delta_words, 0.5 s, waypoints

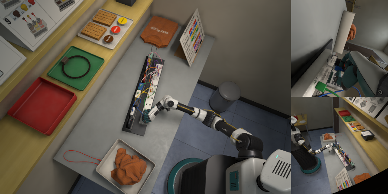R -4 1266 484, -90 43 12, -14 -3 -99, 4, tips 18 33 106, 19 59 108, 7 45 63, -10 43 56, -22 41 51. Base. Camera 1352, 2 89 45, 100 -2 0

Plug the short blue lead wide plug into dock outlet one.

R down 15 cw 1 close 4t500502498i501495498m500500500r500500500l500500500 B500500500
